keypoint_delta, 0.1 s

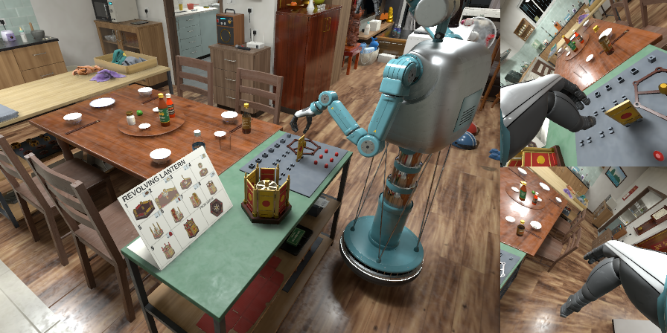R 586 236 1747, 0 100 0, -62 0 78, 96, tips 15 -12 123, 21 106 124, 4 106 125. L 248 718 1403, -5 100 2, 91 6 -41, 26, tips 15 -26 125, 22 -67 125, 4 -68 125. Base. Camera 927, 0 55 83, 100 0 0

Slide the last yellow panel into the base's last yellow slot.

R500500500 L512523530496500500509500506t500500500m500500500 B500500500
